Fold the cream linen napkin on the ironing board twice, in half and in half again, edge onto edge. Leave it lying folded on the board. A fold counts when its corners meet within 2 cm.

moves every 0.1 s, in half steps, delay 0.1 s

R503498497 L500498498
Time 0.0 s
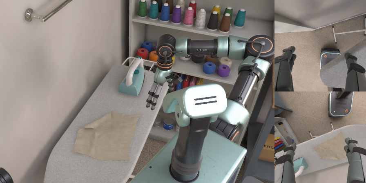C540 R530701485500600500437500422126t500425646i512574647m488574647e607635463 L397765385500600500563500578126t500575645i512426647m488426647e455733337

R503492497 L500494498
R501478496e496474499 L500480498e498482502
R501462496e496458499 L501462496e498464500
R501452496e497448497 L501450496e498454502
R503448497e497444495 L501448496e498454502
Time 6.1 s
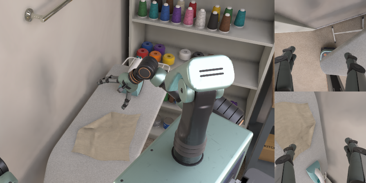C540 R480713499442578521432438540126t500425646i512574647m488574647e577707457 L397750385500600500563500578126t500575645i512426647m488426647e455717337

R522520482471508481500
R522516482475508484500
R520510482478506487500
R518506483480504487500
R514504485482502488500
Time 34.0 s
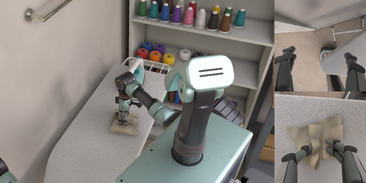C540 R492761510500600500477500403030t500475645i512523647m488522647e547711452 L397750385500600500563500578126t500575645i512426647m488426647e456717337

hold
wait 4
R500502500
R501510504
R503514513502500500500
R503512525502500502500
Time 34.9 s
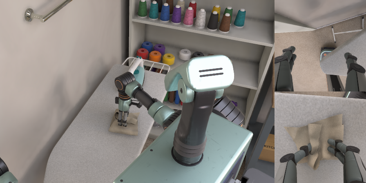C540 R492762511500600500477500403039t500472645i512527647m488527647e546710452 L397750385500600500563500578126t500575645i512426647m488426647e456717337

R502506537503500503500
R502500546503500503500
R504498548503500503500
R504496546503500505500
R502496546505500505500
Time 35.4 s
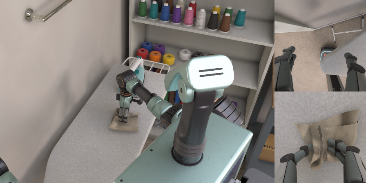C540 R493764522498600502477501403039t500472645i512527647m488527647e543705457 L397750385500600500563500578126t500575645i512426647m488426647e456717337

R502496546
R503490533503500503500
R504476511
R506462489
R509452469
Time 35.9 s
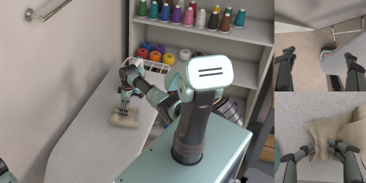C540 R493762532494600504477503403039t500472645i512527647m488527647e540698462 L397750385500600500563500578126t500575645i512426647m488426647e456718337

R512454454
R516468444
R516482444
R511492457
R508496473
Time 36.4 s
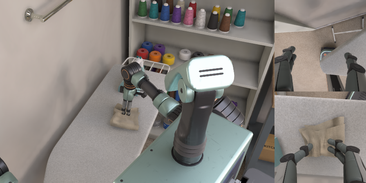C540 R496753520494600505477503403039t500472645i512527647m488527647e551707457 L397750385500600500563500578126t500575645i512426647m488426647e456717337

hold
hold
hold
R486500515497500495500
R473504529493498492500
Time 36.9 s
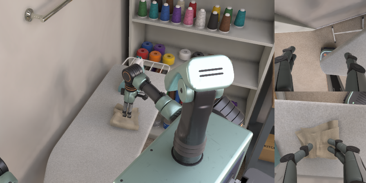C540 R497753517494600504477503403039t500472645i512527647m488527647e553709456 L397750385500600500563500578126t500575645i512426647m488426647e456717337

R466516533493496492500
R468526534495496495500
R474530527497496497500
R485534513498496498500
R497532503500498500500
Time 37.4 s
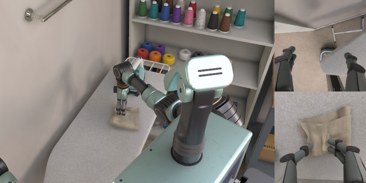C540 R490758525500600499479499402039t500472645i512527647m488527647e536696462 L397750385500600500563500578126t500575645i512426647m488426647e456717337

R500524498
R503514497
R501506496
R502500492
R503496486
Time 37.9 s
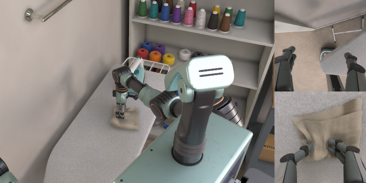C540 R488765527500600498481498402039t500472645i512527647m488527647e532693462 L397750385500600500563500578126t500575645i512426647m488426647e456718337

R505498479
R506498473
R505498470
R504498472
R503498478
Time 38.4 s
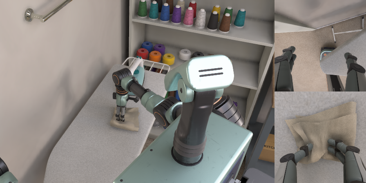C540 R489765522500600498481498402039t500472645i512527647m488527647e537700459 L397750385500600500563500578126t500575645i512426647m488426647e456718337

hold
R501496496
hold
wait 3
R503496497
hold
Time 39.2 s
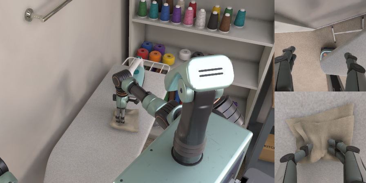C540 R489765519500600498481498402039t500472645i512527647m488527647e538702457 L397750385500600500563500578126t500575645i512426647m488426647e456717337

hold
R501478494
R503456488502500500500
R505436468504500501500
R506432446503500503500
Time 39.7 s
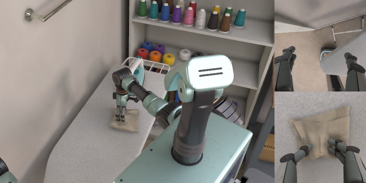C540 R489760519500600499481499402039t500472645i512527647m488527647e540704457 L397750385500600500563500578126t500575645i512426647m488426647e456717337

R508446428502500509500
R510466418499500512500
R507482430496500509500
R505492450496500507500
R501498476497500505500
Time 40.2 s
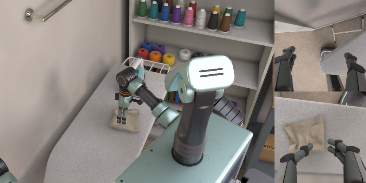C540 R491748501493600501481499402039t500472645i512527647m488527647e551714450 L397750385500600500563500578126t500575645i512426647m488426647e456717337

hold
R500498498
hold
R502498502500498498500
R493498521501498494500
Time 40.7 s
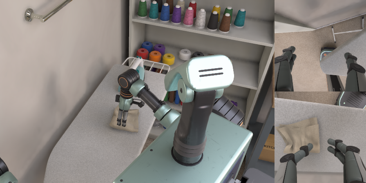C540 R491748498490600499481497402039t500472645i512527647m488527647e554715449 L397750385500600500563500578126t500575645i512426647m488426647e456717337

R484500544502500490500
R478504565503498488500
R475510576500496490500
R476516572499496494500
R480524563
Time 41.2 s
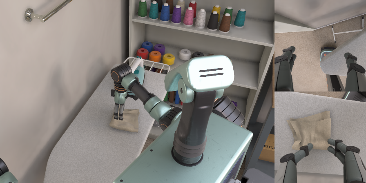C540 R486750512499600499483499402039t500472645i512527647m488527647e541706455 L397750385500600500563500578126t500575645i512426647m488426647e456717337

R484528552500498498500
R489536539500498500500
R493542523
R498540508
R502530498
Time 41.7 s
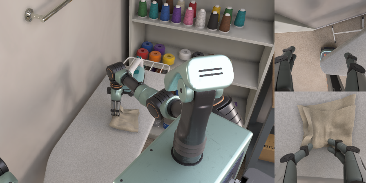C540 R482758525500600497485498401039t500472645i512527647m488527647e529691462 L397750385500600500563500578126t500575645i512426647m488426647e456718337

R503516495
R502506492
R501500488
R500498480
R498498471
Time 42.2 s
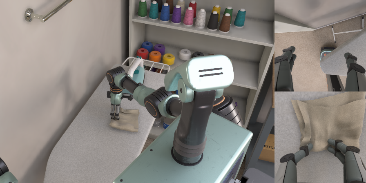C540 R482765524500600498484498401039t500472645i512527647m488527646e528690462 L397750385500600500563500578126t500575645i512426647m488426647e456718337

R497498467
R496496471
R497496477
R499494485
R502490492
